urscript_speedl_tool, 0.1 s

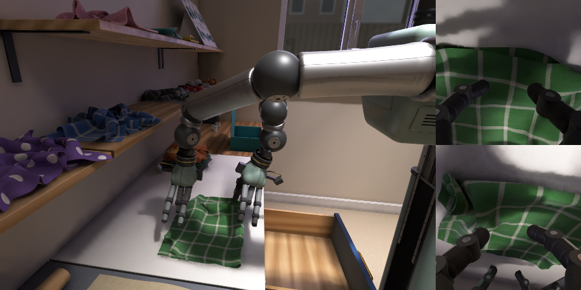R 75 429 711, -37 93 6, 13 12 -98, 40, tips 0 -30 145, 23 103 129, 0 28 146, -23 103 129. L -99 445 707, -7 100 0, 18 1 98, 40, tips 0 30 145, 23 -102 129, 0 -28 147, -23 -103 129. Base. Camera 1268, 1 32 95, 100 -2 0

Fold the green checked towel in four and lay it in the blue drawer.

speedl(in_tool([0.003, 0.070, 0.036, -0.02, 0.00, 0.63]), a=5) # right
rq_move(175) # right
set_thumb([0.000, 0.000, 0.000]) # right
set_index([0.000, 0.000, 0.000]) # right
set_middle([0.000, 0.000, 0.000]) # right
set_ring([0.000, 0.000, 0.000]) # right
speedl(in_tool([0.000, 0.015, 0.024, 0.00, -0.04, 0.01]), a=5) # left
rq_move(173) # left
set_thumb([0.000, 0.000, 0.000]) # left
set_index([0.000, 0.000, 0.000]) # left
set_middle([0.000, 0.000, 0.000]) # left
set_ring([0.000, 0.000, 0.000]) # left
set_base([0.000, 0.000, 0.00])
